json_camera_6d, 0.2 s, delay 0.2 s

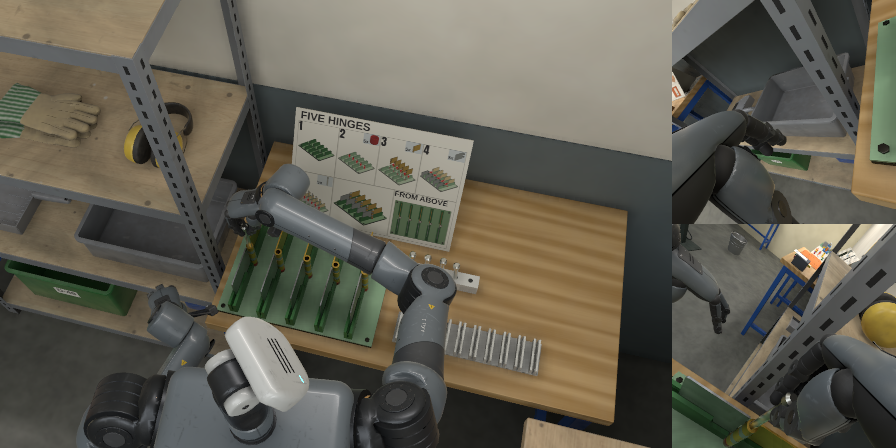R -202 13 1570, -1 52 86, -96 -23 13, 0, tips 16 40 123, 24 57 125, 6 51 124, -14 43 56. L -364 211 1605, 3 51 86, 48 75 -46, 96, tips 17 13 122, 29 -106 123, 6 -107 125, -18 -107 121. Base. Camera 1537, -3 -50 -86
{"right": {"position": [-0.202, 0.013, 1.570], "rotation": [-0.265, 0.824, -0.501, -0.964, -0.230, 0.132], "gripper": 0.000, "thumb": [0.016, 0.040, 0.123], "index": [0.024, 0.057, 0.125], "middle": [0.006, 0.051, 0.124], "ring": [-0.014, 0.043, 0.056]}, "left": {"position": [-0.364, 0.211, 1.605], "rotation": [0.878, -0.424, 0.221, 0.477, 0.751, -0.456], "gripper": 0.096, "thumb": [0.017, 0.013, 0.122], "index": [0.029, -0.106, 0.123], "middle": [0.006, -0.107, 0.125], "ring": [-0.018, -0.107, 0.121]}, "base": [0.000, 0.000, 0.000]}

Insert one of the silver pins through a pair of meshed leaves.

{"right": {"position": [-0.202, 0.023, 1.588], "rotation": [-0.265, 0.824, -0.501, -0.964, -0.230, 0.132], "gripper": 0.000, "thumb": [0.018, 0.047, 0.121], "index": [0.023, 0.049, 0.122], "middle": [0.006, 0.051, 0.124], "ring": [-0.013, 0.043, 0.056]}, "left": {"position": [-0.363, 0.211, 1.604], "rotation": [0.878, -0.424, 0.221, 0.477, 0.751, -0.456], "gripper": 0.096, "thumb": [0.017, 0.013, 0.122], "index": [0.029, -0.106, 0.123], "middle": [0.006, -0.107, 0.125], "ring": [-0.018, -0.107, 0.121]}, "base": [0.000, 0.000, 0.000]}
